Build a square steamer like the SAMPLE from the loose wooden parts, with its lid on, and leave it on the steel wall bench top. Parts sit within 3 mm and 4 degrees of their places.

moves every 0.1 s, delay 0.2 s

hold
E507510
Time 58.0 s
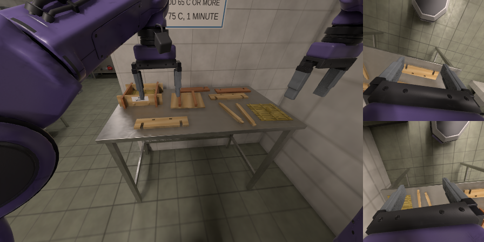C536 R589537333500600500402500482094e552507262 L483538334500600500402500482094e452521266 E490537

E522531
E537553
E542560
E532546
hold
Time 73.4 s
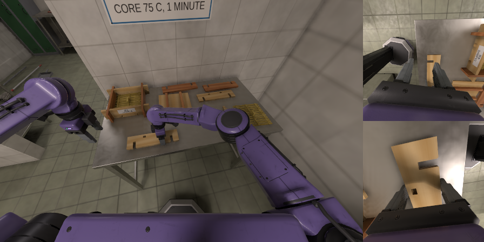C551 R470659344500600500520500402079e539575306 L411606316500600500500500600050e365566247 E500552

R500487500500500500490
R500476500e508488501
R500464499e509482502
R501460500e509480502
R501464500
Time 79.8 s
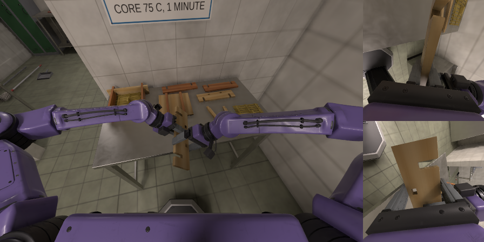C551 R498616310429570500430429500080e610548283 L500618325571571499571429501018e388561289 E500552

hold
hold
R505496499
R513487499
R521479500e522506477
R525475500e524508473
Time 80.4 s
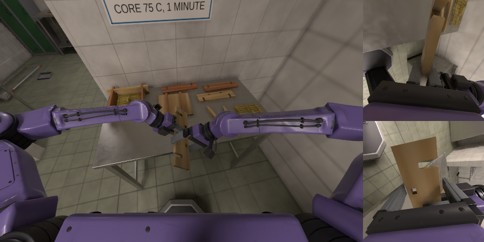C551 R498616310429570500430429500094e611548283 L500618325571571499571429501018e388561289 E500552

R522478499e519507477
Re513504485
R506494500
L499500500
hold
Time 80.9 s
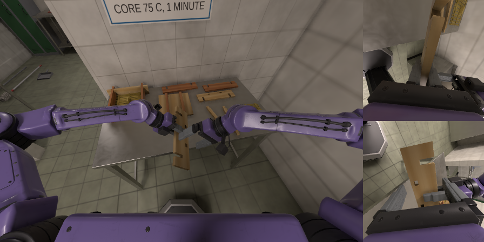C551 R506608310429570500430429500094e618550274 L500617325571571499571429501018e388561289 E500552

hold
B501500499
B506500495
B516500487
B529500480
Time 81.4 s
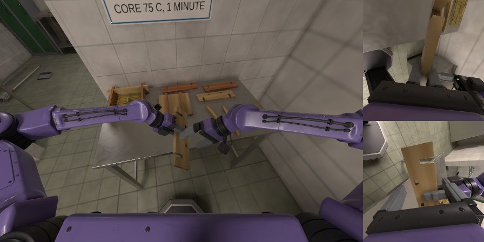C551 R507607310429570500430429500094e619550273 L500618325571571499571429501018e388561289 E500552

B540499475
B549499468
L501501503500501500500 B557499460
R501500500 B563499455
B566498450
